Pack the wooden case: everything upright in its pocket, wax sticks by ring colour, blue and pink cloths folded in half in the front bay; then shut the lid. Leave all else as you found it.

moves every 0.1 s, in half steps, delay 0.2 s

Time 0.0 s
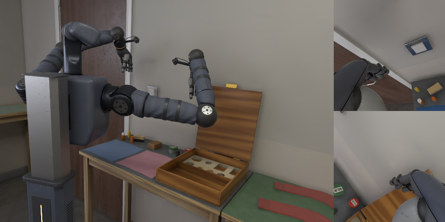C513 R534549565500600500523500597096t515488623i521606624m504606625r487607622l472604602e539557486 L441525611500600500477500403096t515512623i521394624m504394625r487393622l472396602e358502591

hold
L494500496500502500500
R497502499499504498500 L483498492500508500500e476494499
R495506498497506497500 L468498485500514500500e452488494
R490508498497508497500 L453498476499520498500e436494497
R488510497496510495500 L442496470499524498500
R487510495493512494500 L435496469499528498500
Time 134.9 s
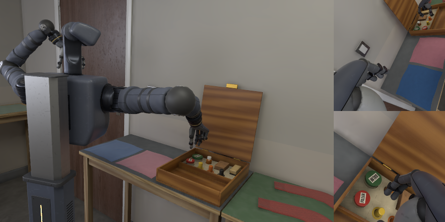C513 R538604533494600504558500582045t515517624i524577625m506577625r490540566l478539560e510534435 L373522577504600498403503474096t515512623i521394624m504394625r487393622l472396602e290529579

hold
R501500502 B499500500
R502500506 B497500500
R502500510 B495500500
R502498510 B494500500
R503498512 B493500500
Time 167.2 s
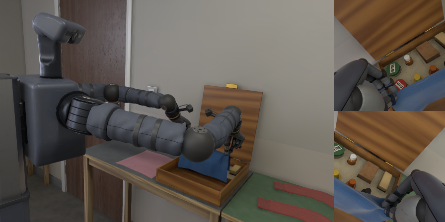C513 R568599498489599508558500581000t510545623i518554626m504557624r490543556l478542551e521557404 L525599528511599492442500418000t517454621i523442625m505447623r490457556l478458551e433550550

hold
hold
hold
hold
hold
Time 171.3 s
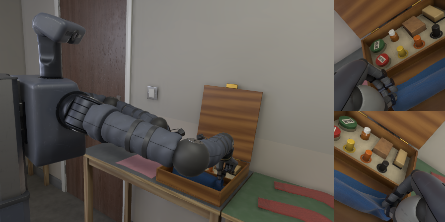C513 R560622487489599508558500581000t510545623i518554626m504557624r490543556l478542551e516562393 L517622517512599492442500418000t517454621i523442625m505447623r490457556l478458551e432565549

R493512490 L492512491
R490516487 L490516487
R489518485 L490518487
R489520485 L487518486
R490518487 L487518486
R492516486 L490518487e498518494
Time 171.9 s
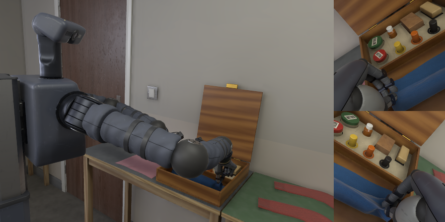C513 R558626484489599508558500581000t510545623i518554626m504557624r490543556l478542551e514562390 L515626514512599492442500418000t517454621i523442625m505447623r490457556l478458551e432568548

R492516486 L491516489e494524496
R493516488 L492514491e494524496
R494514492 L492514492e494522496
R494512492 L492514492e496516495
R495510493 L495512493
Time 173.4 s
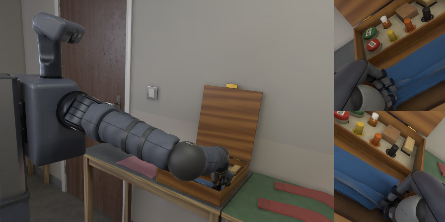C513 R555632480489599508558500581000t513543623i523553626m506557625r490542560l479540554e513562387 L512632511511599492442500418000t518455622i524442625m506446624r490458558l478459553e430574546

Rt501490500i501509499m500506500r500500502 L502498504t498513502i500495500m500493501
R502498504t500496500i500503500m500503500 L503498503t499506500i500496500r500501503
R502498506t500495500i500505501m500505500r500500502l500500501 L503498503t500504500i500495500m500496500r500500501l500500502
R502498506t499496500i500504500m500504500r500500502 L503498503l500500501
R502500504t499496500i500504500m500505500 L502498504t500504500i500496500m500496500
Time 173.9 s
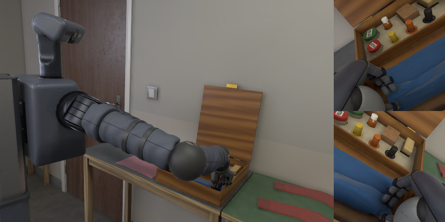C513 R556632481489599508558500581018t516531624i524563626m506563625r490541564l479539559e514562388 L513632512512599492442500418018t515470624i524437625m506436625r490460566l479461559e431574546

R502498504t500497500i500503500r500499501 L502498504
R502492504r500499501 L502492504
R503484503t500498500i500502500m500502500 L502484504t500502500i500499500m500499500
R502476504i500501500m500501500 L502476504i500499500
R502472504i500501500m500501500 L502474506i500499500m500499500
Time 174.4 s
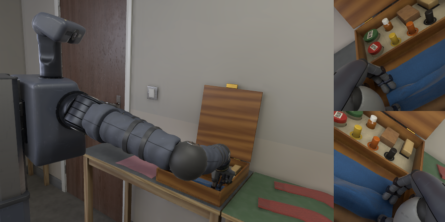C513 R557630482489599508558500581027t515526624i524568625m507568625r490540566l479539560e514562389 L514630513512599492442500418026t515474624i524433625m506432625r490460566l479461560e431573547

R502472506 L502472506i500499500
R502474506t500499500i500501500m500501500 L502472506t500501500i500499500m500499500
R502476504 L502476504
R503482503 L503484503
R501490502 L503490501
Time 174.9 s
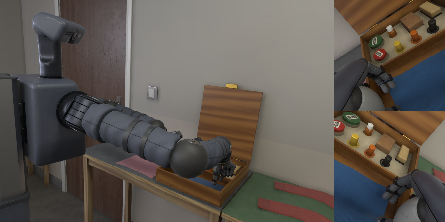C513 R558623483489599508558500581029t515525624i524569625m507569625r490540566l479539560e514561389 L515623514512599492442500418029t514475624i524431625m506431625r490460566l479461560e431569548

L500496500
hold
R500500500
L500502500500502500500
R498506501499496498500 L502506499501504502500
R497514503498490496500 L504514498502508504500
R495524504497486497500e504504509 L506524498503514503500
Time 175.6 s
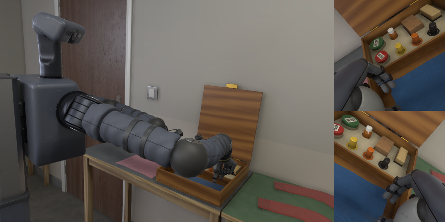C513 R558622484489599508558500582030t515525624i524569625m507569625r490540566l479539560e514561389 L515622514511599492441500419029t514475624i524431625m506431625r490460566l479461560e431568548

R494530507496482495500e505504513 L507530497504518505500
R493530509498480494500 L507530497504520505500
R492530508498482494500 L507530497503518503500
R494528502498488496500 L504528498503512503500
R496524502499492498500 L501524497501508502500
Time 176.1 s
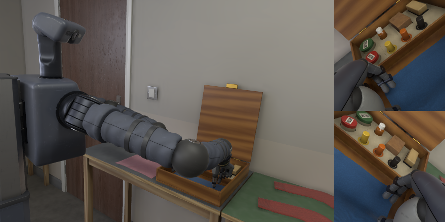C513 R556629485492600504545500590030t515525624i524569625m507569625r490540566l479539560e516563392 L517629513506600494430500429029t514475624i524431625m506431625r490460566l479461560e431570547

R498518501 L501518497
R499514503 L500514500500502500500
R500512500 L500512500
R500510500 L500510500
R500506500 L500506500
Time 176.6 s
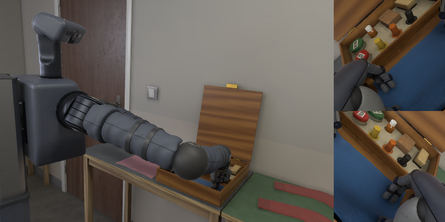C513 R556635486493600503540500592030t515525624i524569625m507569625r490540566l479539560e516565394 L517635513505600495426500433029t514475624i524431625m506431625r490460566l479461560e431572546

hold
hold
R502502504 L501500502
R505502507 L504500505
R506502508 L506502508
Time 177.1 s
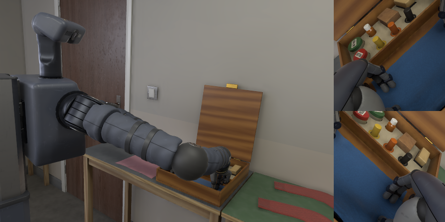C513 R556636486493600503540500592030t515524624i524569625m507568625r490540566l479539560e516565394 L517636513505600495426500433029t514475624i524431625m506431625r490460566l479461560e431572546

R507502510 L506502508m500499500
R507502510m499502501 L506500508e498504501
R507502510t500500501m499503501 L506500508t501500500e499508498
R507500510 L505502507
R506502508 L503500507
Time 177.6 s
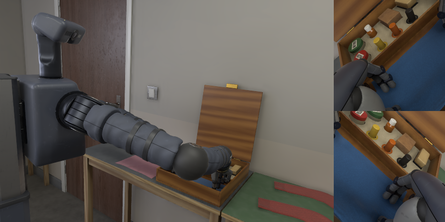C513 R558636488494600503540500592030t515524624i524569625m506568625r490540566l479539560e517566397 L519636515505600495426500433030t515476624i524431625m506431625r490460566l479461560e431573546

Rt501501500 L502500504
R501502502m501502501
hold
Rt500501499
Rt500501499
R496502495 L499500498
R494502492 L498500494
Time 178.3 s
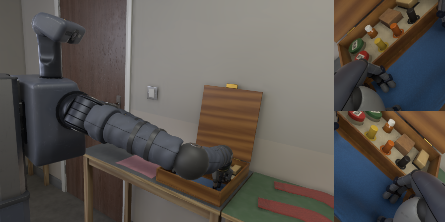C513 R559635489494600503540500592030t515524625i524569625m506569625r490540566l479539560e517567398 L519636516505600495426500433030t515476624i524431625m506431625r490460566l479461560e431573546

R493502488 L495500493t499500500
R490502487t500499500 L494502492m500500501
R491502489 L495502493
R493502490m500499500 L495500493
hold
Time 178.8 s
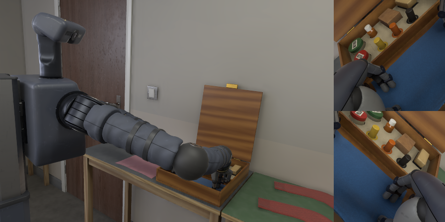C513 R557635487494600503540500592031t515525624i524569625m507571626r490540566l479539560e516566395 L518636514505600495426500433030t515475624i524431625m506430626r490460566l479461560e431573546

Lt501500500
R498496501m500499500 L500496500m500501499
R501490502 L501488502m500502499
R506486508497498499500t500506499i500496499m500496499r500500499l500500499 L505486507t500495499i500502500m500504499r500500499l500500499
R511488517t501513497i499493498m500493497r500500497l501500497 L508488514499502503500t501490498i499504499m500505499r500500497l500500498
